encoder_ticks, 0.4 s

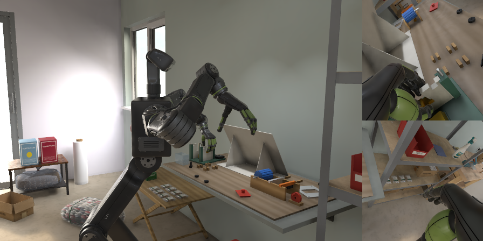R joints 100 80 -53 135 -92 111 -112, 327 -328 386, 0 0 -100, 94 -34 0, 96, tips 15 -12 123, 21 106 124, 4 106 125, -13 107 122, -28 104 102. L joints -57 113 -9 53 11 73 58, 343 594 96, -5 -6 -100, -54 84 -2, 25, tips 15 -27 124, 21 -67 125, 3 -67 125, -13 -67 122, -28 -69 109. Torso joints 423. Base. Camera 84 -1394 571, 4 99 -14, 100 -4 0
3189,2955,1444,3581,1006,3314,777,96,15,-12,123,21,106,124,4,106,125,-13,107,122,-28,104,102,1397,3336,1944,2656,2170,2880,2707,25,15,-27,124,21,-67,125,3,-67,125,-13,-67,122,-28,-69,109,423,0,0,2048

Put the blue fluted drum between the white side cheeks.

3187,2956,1443,3583,1004,3312,778,96,15,-12,123,21,106,124,4,106,125,-13,107,122,-28,104,102,1548,3366,1828,2694,2161,2907,2738,25,15,-27,124,21,-67,125,3,-66,125,-13,-67,122,-28,-69,109,424,0,0,2048
